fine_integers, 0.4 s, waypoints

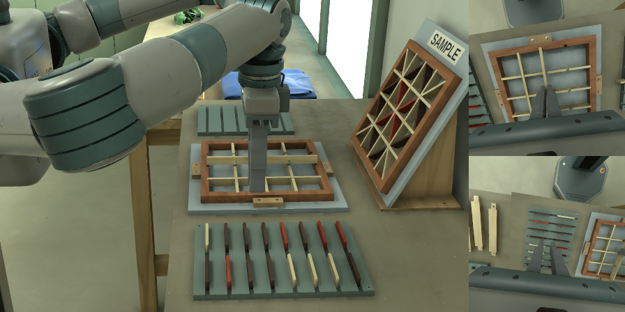R 529 -290 156, 0 0 -100, 0 100 0, 18. L 552 40 42, 0 0 -100, 0 100 0, 5. Camera 455 -1127 602, 4 90 -43, 100 -4 0
52932,-29030,15598,0,-31368,-18,1797,55201,4041,4225,7,31388,-17,509

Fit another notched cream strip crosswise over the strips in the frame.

52930,-29028,15600,-4,-31373,0,1797,55346,4200,3521,9,31313,23,14
